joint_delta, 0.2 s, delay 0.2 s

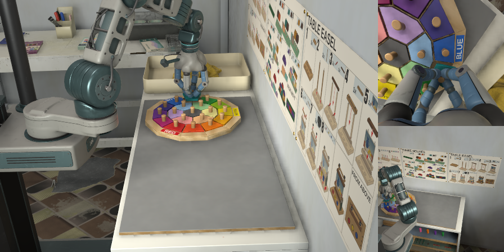R joints 21 -70 26 100 -6 50 -19, 471 276 58, 0 10 -99, 29 95 10, 8, tips 0 -11 156, 12 0 156, 0 15 156, -14 0 156. Torso joints 522. Base. Camera 490 -1137 655, -2 89 -46, 100 1 -3

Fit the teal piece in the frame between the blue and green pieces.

R506489501517516481491492t500511494i482501490m499481489r519501489 B500500500
